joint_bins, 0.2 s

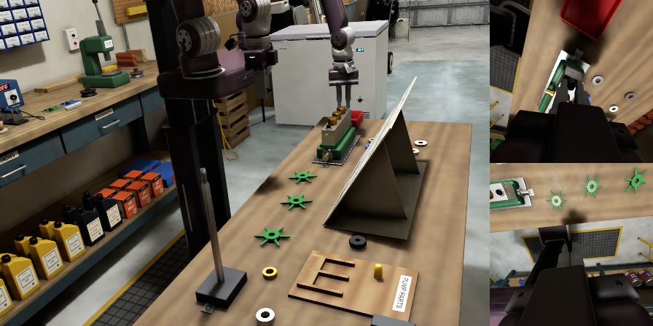R joints 16 -14 36 126 0 32 -20, 279 -249 1078, 0 0 -100, 8 -100 0, 5. L joints -10 28 37 98 0 17 117, 400 131 931, 0 0 -100, 96 29 0, 17. Torso joints 803. Base. Camera 772 -1285 1385, -44 80 -40, 89 44 -11

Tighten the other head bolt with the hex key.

128 128 128 128 128 128 128 0 128 127 129 129 128 126 210 46 128 128 128 128
